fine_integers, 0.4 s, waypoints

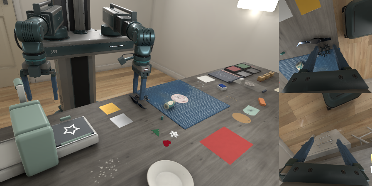R 430 -330 780, 0 0 -100, 44 90 0, 80. L 581 10 780, 1 0 -100, -99 16 -1, 50. Camera 1104 -416 1154, -68 56 -48, 60 80 9
42980,-33020,77967,7027,30589,49,8000,58068,983,77969,-20376,23883,-81,4959

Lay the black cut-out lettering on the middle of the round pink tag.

43005,-33027,77689,7026,30588,42,8000,58081,979,77692,-20370,23881,-76,4959
